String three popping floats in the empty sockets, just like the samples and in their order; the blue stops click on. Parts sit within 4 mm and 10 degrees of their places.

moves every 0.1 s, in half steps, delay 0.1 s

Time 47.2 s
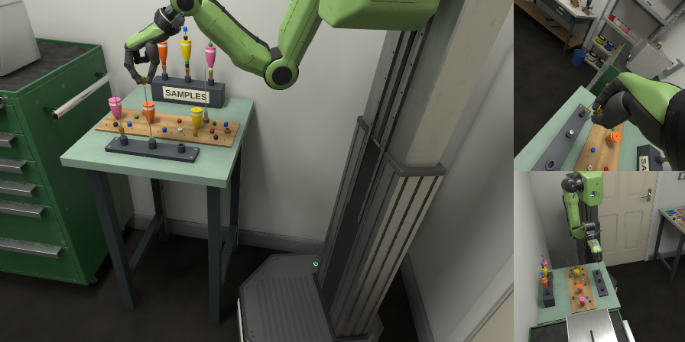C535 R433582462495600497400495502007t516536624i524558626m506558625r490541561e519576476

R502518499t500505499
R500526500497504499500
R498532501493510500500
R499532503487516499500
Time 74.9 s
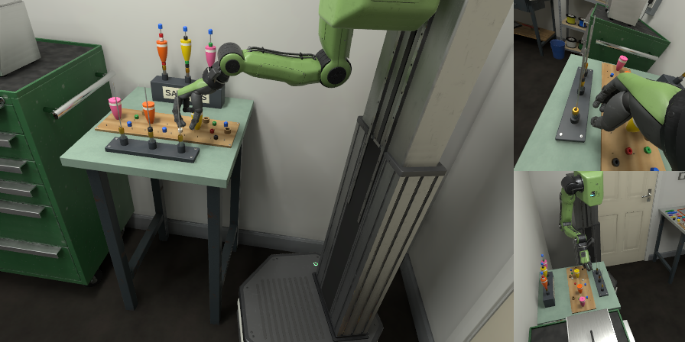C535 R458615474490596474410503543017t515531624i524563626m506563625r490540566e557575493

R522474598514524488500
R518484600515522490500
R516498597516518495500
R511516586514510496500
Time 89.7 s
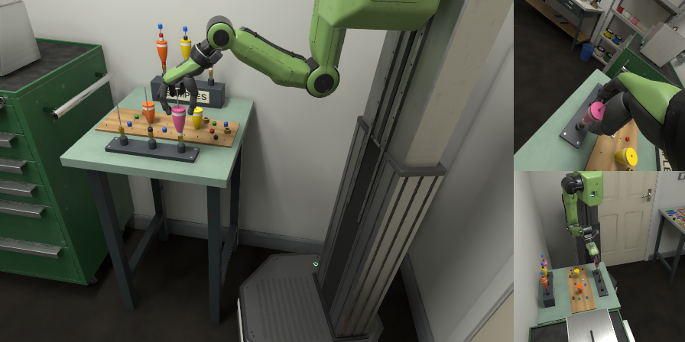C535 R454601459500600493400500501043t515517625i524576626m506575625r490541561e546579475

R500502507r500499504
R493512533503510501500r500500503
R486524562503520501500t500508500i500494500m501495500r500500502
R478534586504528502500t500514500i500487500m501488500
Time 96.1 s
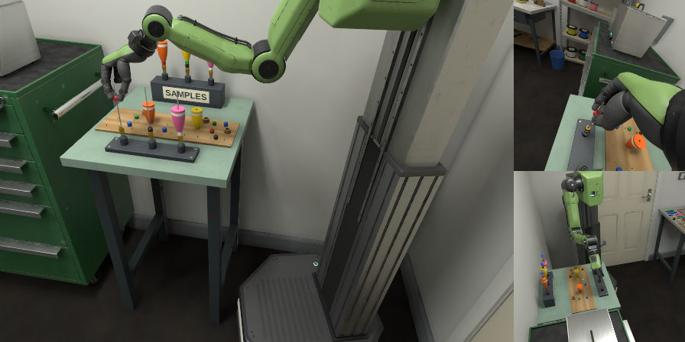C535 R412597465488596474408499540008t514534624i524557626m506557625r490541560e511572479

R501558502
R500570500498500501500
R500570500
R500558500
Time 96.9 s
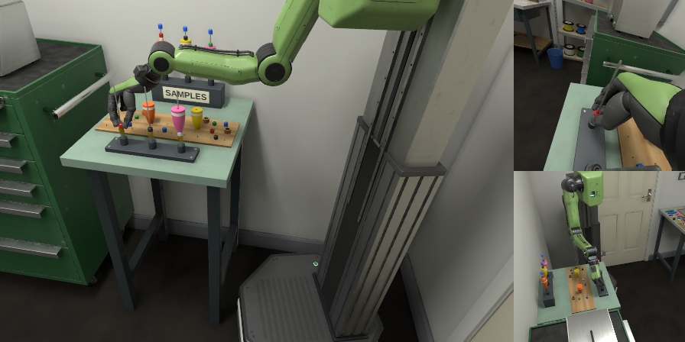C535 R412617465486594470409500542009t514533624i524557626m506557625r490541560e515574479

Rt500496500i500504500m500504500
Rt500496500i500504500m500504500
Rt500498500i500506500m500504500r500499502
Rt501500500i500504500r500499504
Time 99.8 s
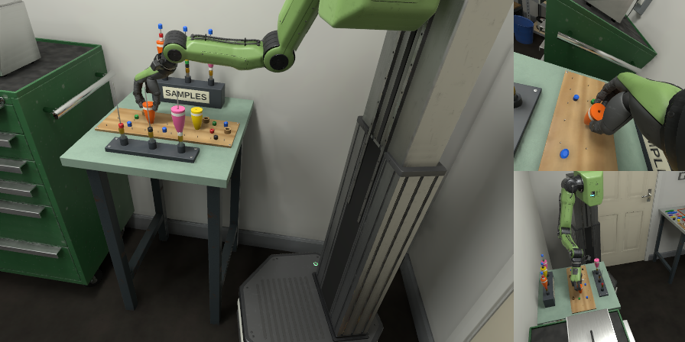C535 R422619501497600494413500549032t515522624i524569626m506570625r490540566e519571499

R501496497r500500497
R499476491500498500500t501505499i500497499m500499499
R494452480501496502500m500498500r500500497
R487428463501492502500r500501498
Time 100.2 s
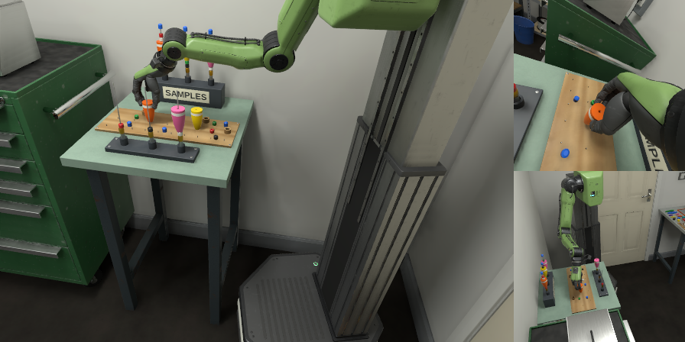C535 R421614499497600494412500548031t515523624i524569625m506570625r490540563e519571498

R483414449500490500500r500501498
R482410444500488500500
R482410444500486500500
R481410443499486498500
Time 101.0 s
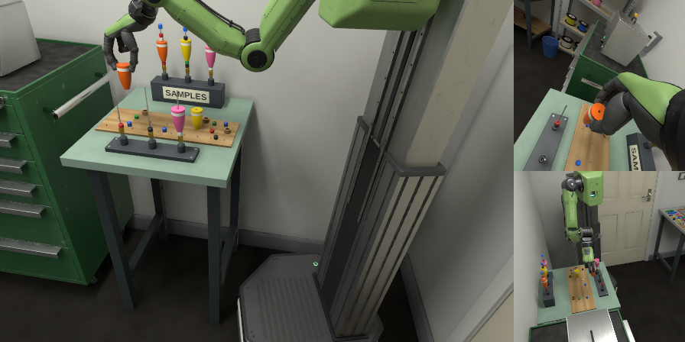C535 R414577477498600494405500530031t515523624i524569625m506570625r490541561e501567485

R488444464500488500500
R494468480
hold
hold
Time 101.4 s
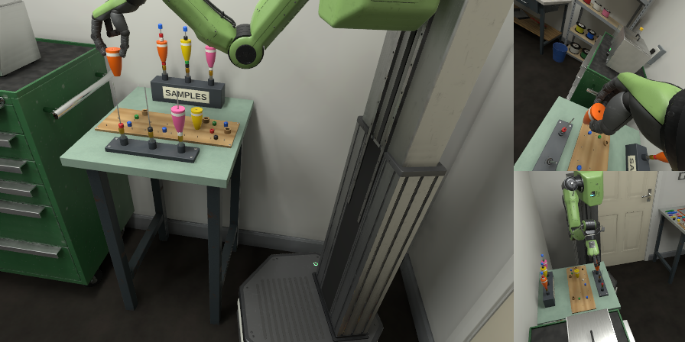C535 R413569472498600494403500525031t515523624i524569625m507570625r490541561e496564482

hold
R497502485503490501500
R496502472506482501500
R496502464506478501500
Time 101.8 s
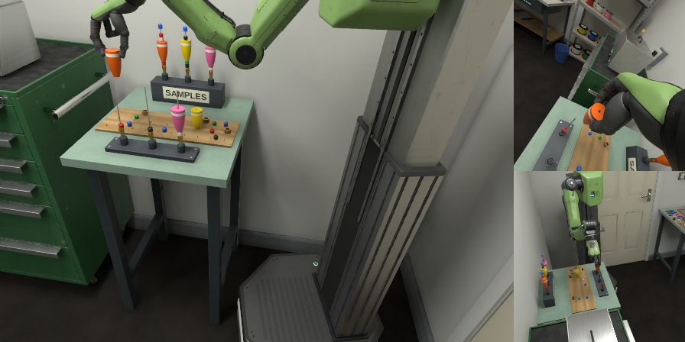C535 R412569470498600495402499518031t515523624i524569625m507570625r490541561e496564479

R497502466506478501500
R497504478506484501500
R497508488503492501500
R499514496500496500500
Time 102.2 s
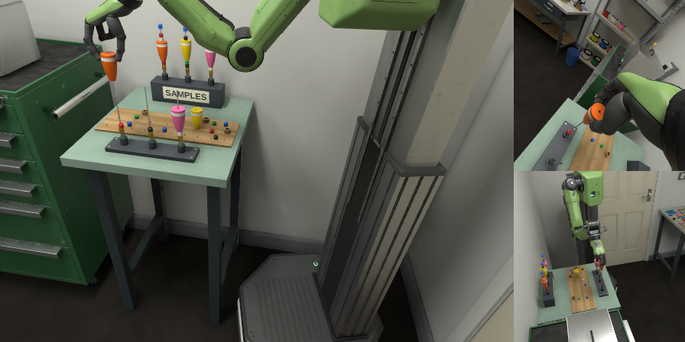C535 R412570465498600498400498507031t515523624i524569625m507570625r490541561e496565476

R501520497
R500536500
R500556500
R501574502500498500500
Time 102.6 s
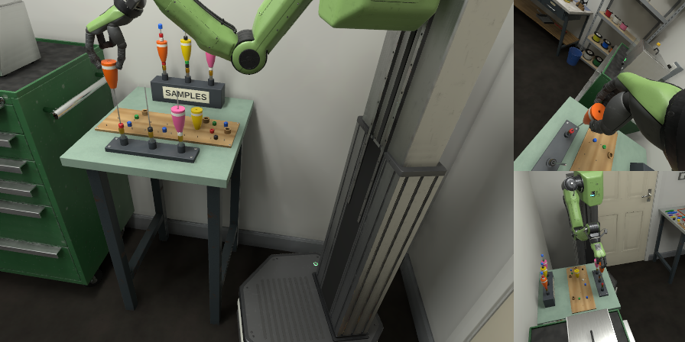C535 R412578465498600498400498506031t515523624i524569625m507570625r490541561e500567476

R502582499
R502580499
R500574500
R500560500501498502500
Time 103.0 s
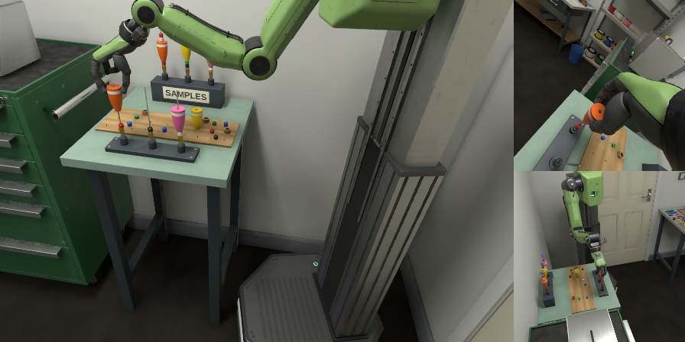C535 R412595465498600498400498505031t515523624i524569625m507570625r490541561e506570476

R500542500t500503500i499498500
R500524500t500501500i500499500m500499500
R500510500500500500500t500499500i500501500m500501500
Rt500498500i500502500m500503500
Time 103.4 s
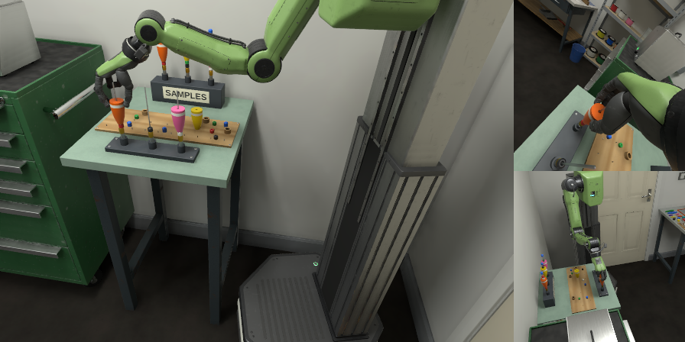C535 R412601465498600498400498504032t515522624i524570625m507570625r490541561e508571476

Rt500497500i500504500m500504500
Rt500496500i500505500m500505500
Rt500495500i500507500m500506500r500499502
Rt500496500r500499504
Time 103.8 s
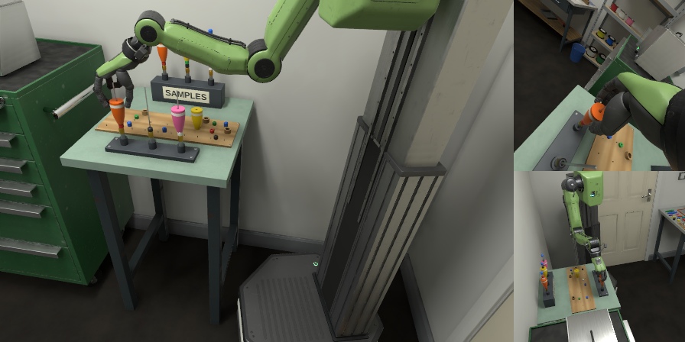C535 R412601465498600498400498504042t515518624i524575625m507576625r490541561e508571476

R502502506500502500500
R505510526500508500500r500500503
R514520546500514500500t500507500i500494500m500494500r500500502
R534528554499518503500t500513500i500488500m500488500
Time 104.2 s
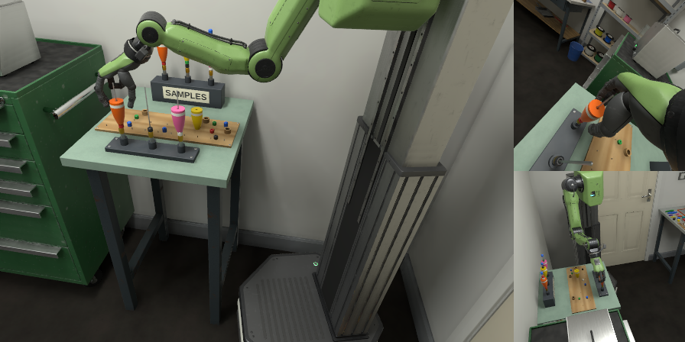C535 R413603470498600499400498509045t515517624i524577625m507577625r490540566e509572479

R555534550499516503500i500488500m500488500
R572536544499514503500t500501500i500498500m500498500
R581536540498512501500t500503499i499498499m500498499r500500498
R585538537498512501500t500503500i500496500m500496500r500499500
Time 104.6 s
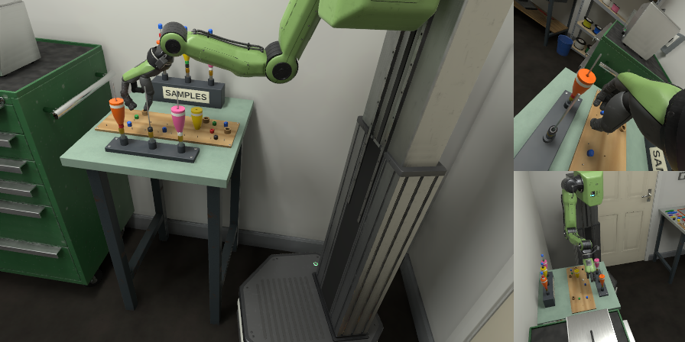C535 R427611479496600498402496520027t515526624i524568625m507568625r490540566e525575488

R582538537498510501500t500503500i500495500r500500501
R579538536498510501500t500502500i500496500r500500501
R574534532498508501500t500502499m500498499r500501500
R562528529498506501500t500499500m500499500
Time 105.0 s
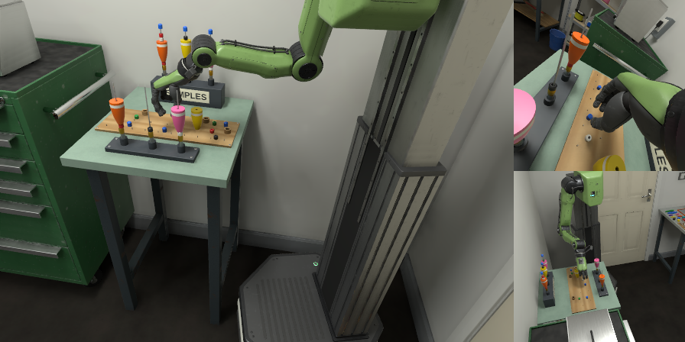C535 R444619487494600497404496527018t515530624i524563625m507563625r490540566e543575498

R545522521498504501500t500501500m500499500
R523512509t500502500i500499500m500498500r500500498
R507504503i500498500r500500497
Rt500499500i500501500m500501500r500500501
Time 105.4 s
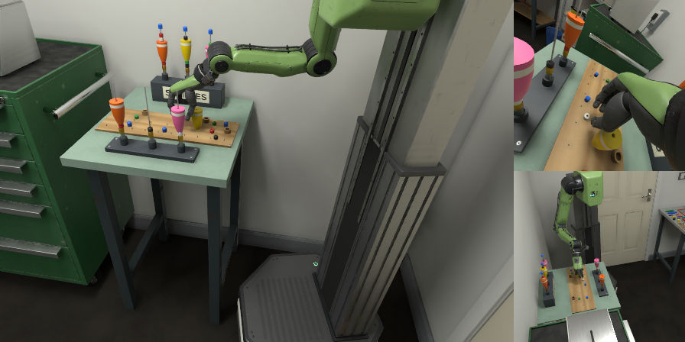C535 R450621490494600496404495529015t515531624i524562625m507561625r490541564e549574501

Rt500499501i500501500
R499506498
R493528493499496498500
R491546489500494500500
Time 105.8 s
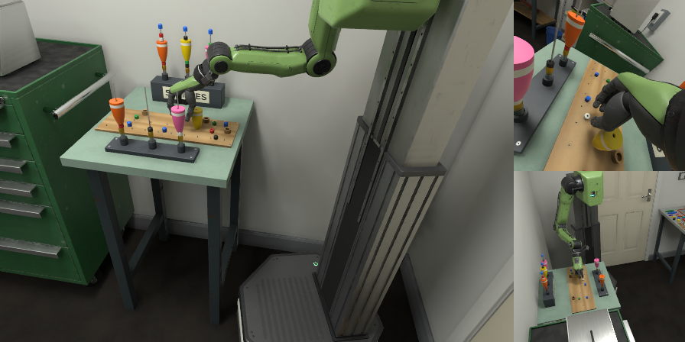C535 R449624489494600496404496528017t515530625i524563625m507563625r490541566e548574500

R492546491500494500500
R497536495500496500500t500506500i500496500m500495500
R499520498500498500500
R500508500i500495500m500495500
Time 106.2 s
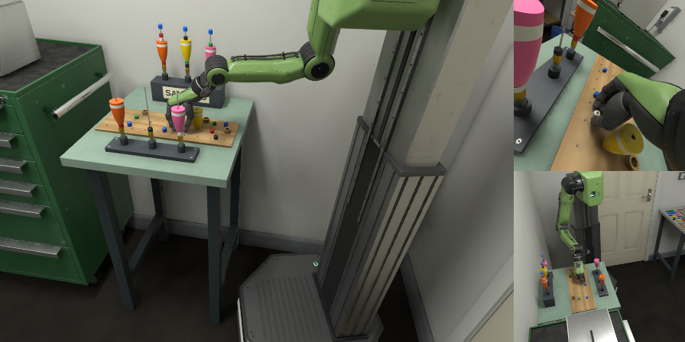C535 R448631488494600496403496525011t515534625i524560625m507560625r490541566e547575497

Rt500504499i500499500m500499500r500500499
Rt500505498i500499499m500498499r500500497
Rt500506498i500498499m500497498
Rr500500497
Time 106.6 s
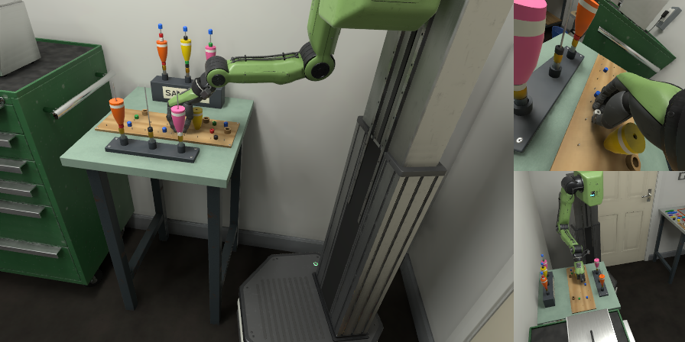C535 R448632488494600496403496525008t515535624i524558625m507559625r490541564e547575497

R497496499r500500497
R487478494m499497499
R472456487
R458438480
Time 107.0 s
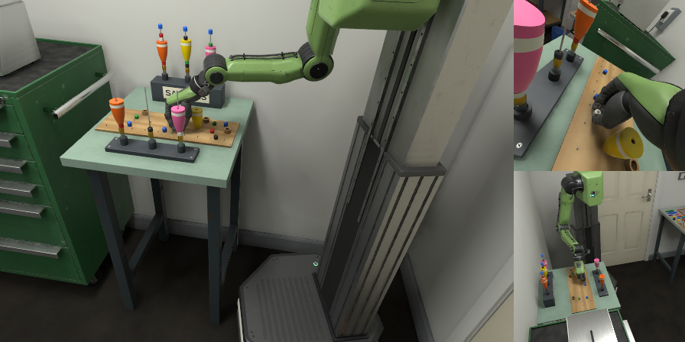C535 R445627487494600496403496525007t515536624i524558625m506558625r490541561e545576496

R449428474502498499500
R445422472
R442422471500498500500
R442422471500496500500
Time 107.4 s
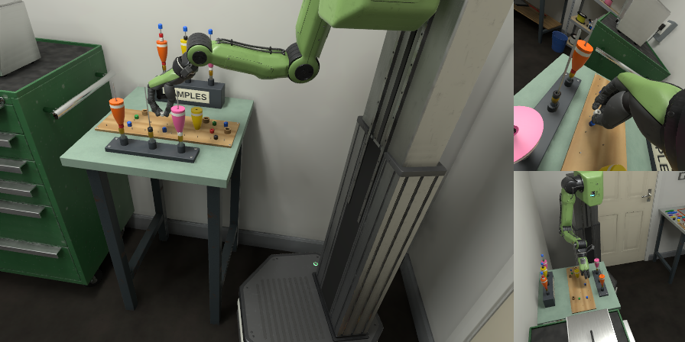C535 R434611481495600496403496524007t515536624i524558625m506558625r490541561e532576492

R442422471500496500500
R444422473500496500500
R444424473500494500500
R445426474500494500500
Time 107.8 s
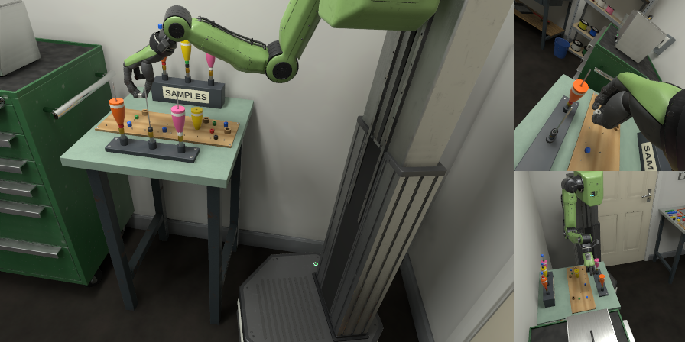C535 R422595475495600496402496520007t515536624i524558625m506558625r490541561e516574485

R449432474500494500500
R458444473498494501500
R470460477498494501500
R486478486
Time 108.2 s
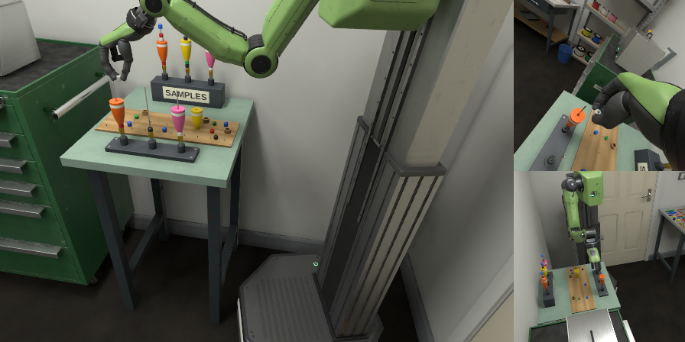C535 R413583470495600496401496516007t515536624i524558625m506558625r490541561e504569480

hold
hold
hold
hold
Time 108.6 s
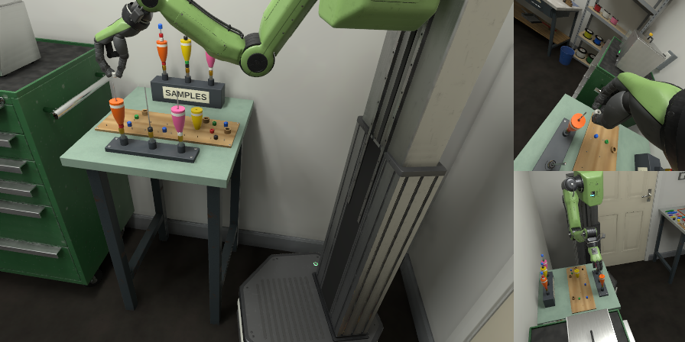C535 R412582469495600495401495516007t515536624i524558625m506558625r490541561e503569480

R498502487502492499500
R497504473503486501500
R498504475503488501500
R499508484
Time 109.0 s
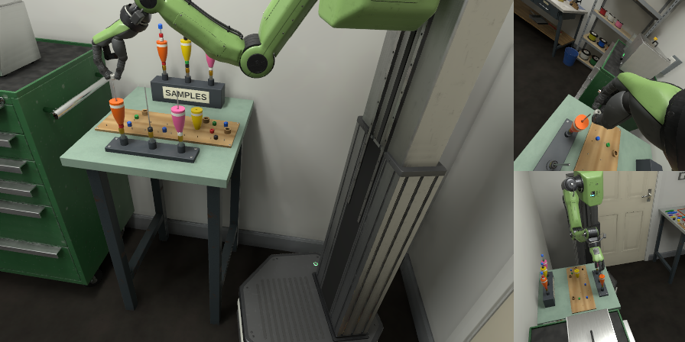C535 R412582465495600497400495509007t515536624i524558625m506558625r490541561e503569477

R498512494500496500500
R501520497
R502536499
R500552500
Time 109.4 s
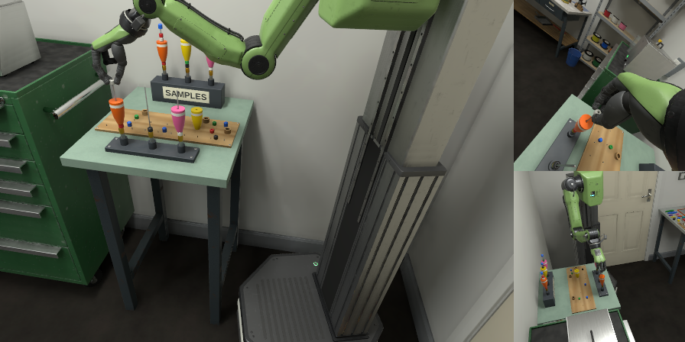C535 R412587464495600497400495507007t515536624i524558625m506558625r490541561e505570476

R500554500
R500544500t500503500i499499500m500498500
R501526502t500501500m500499500
R500510500t500499500i500501500m500501500
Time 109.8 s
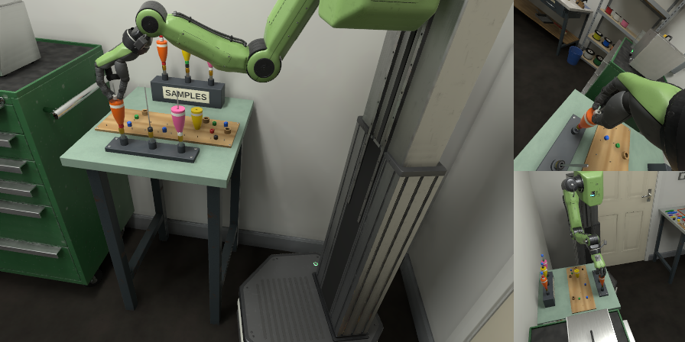C535 R412596465495600496400495507008t515535625i524558625m506559626r490541561e508571477

Rt500498500i501502500m500502500
Rt500497500i501504500m500504500
R500502500t500496500i500504500m500504500
Rt500496500
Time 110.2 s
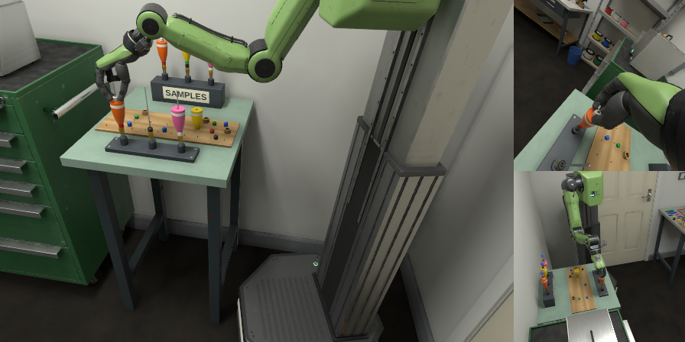C535 R412596464495600496400495507013t515533624i524561625m506562625r490541561e508571476

Rt500496500i500501500
hold
R499502513500504500500
R497504535502510499500r500500502
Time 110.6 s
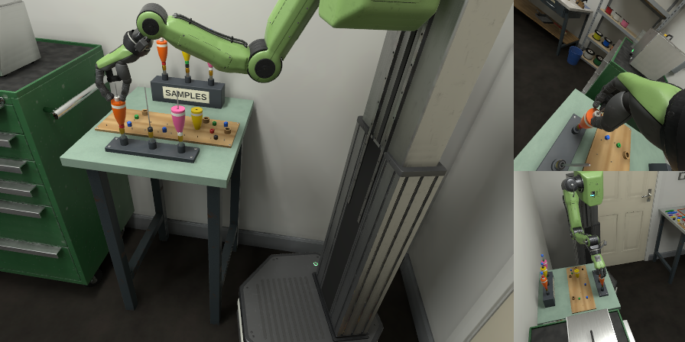C535 R412596465495600496400495508018t515530624i524562625m506563625r490541561e508571477

R498516554502516499500t500501500i499500500r500500505
R497532564500520500500m500499500
R499552575500522500500t499500500
R498562588501524502500
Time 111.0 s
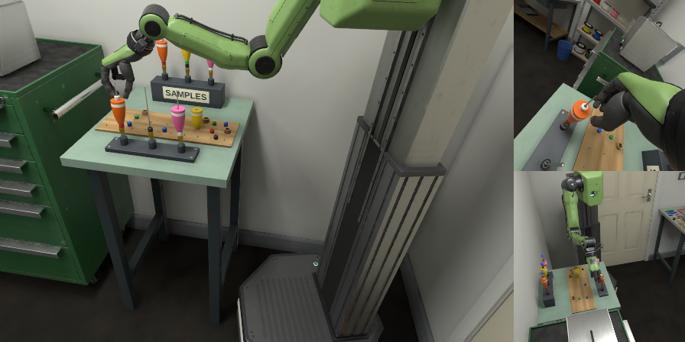C535 R411602478495600497402496521016t516531624i523562625m506563625r490541566e509571485

R499558592499526503500
R500556591498526501500
R502552583500522500500
R502546575500520500500
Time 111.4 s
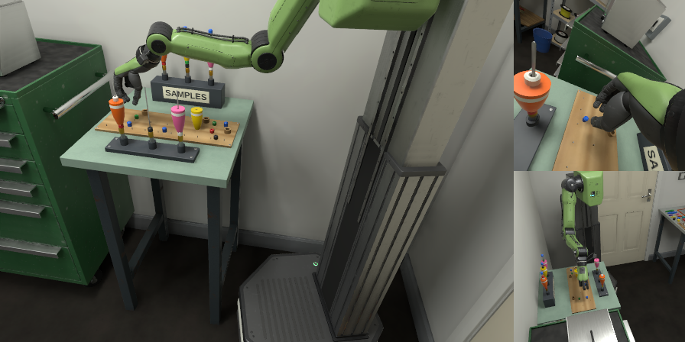C535 R411614496494600497408496538017t515531624i523562625m506562625r490541566e510569494

R500538565498516501500
R500532555498514501500
R501520538500508500500
R501508516500504500500
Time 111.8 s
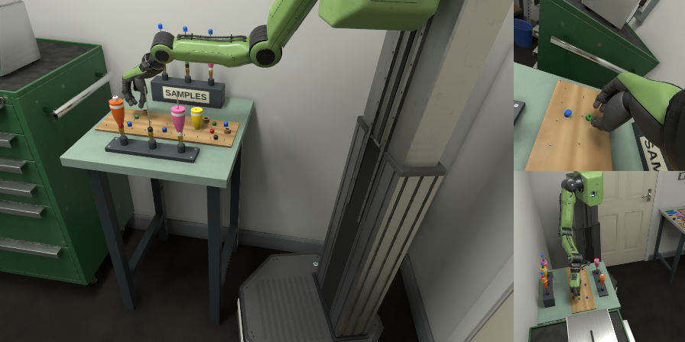C535 R411622507494600497412496547017t515531624i523562625m506562625r490541566e510568498

hold
hold
R495522496500496500500
R490544492500492500500
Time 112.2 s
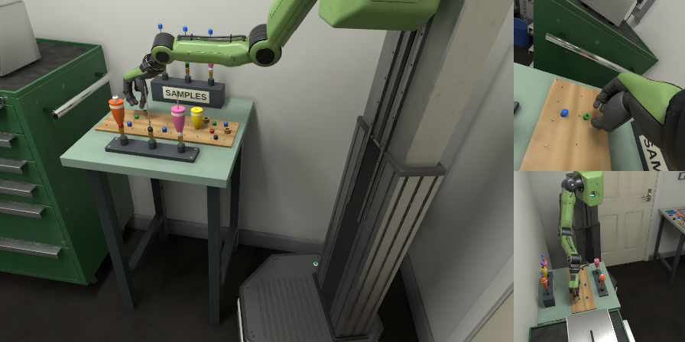C535 R410623508494600497412496547017t515531624i523562625m506562625r490541566e509568498

R490548492500492500500
R494540494500494500500t500503500i500497500m500496500
R499524498t500504500m500495500
R500508500i500496500
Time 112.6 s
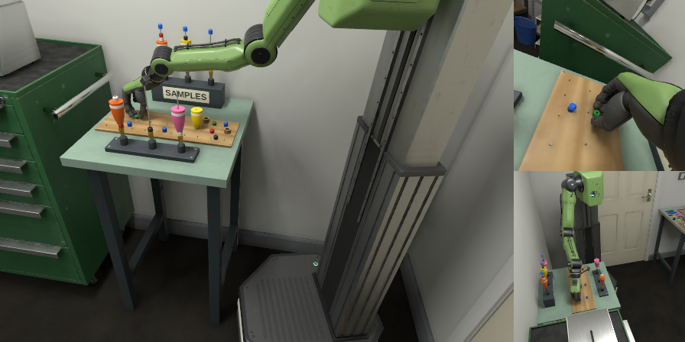C535 R409631506494600497410496543012t515532624i523560625m506559625r490541566e506567495

Rt500504500i500497500
Rt500503499i500499500m500498499
Rt500504499r500500497
Rt500504499i500499500m500497499
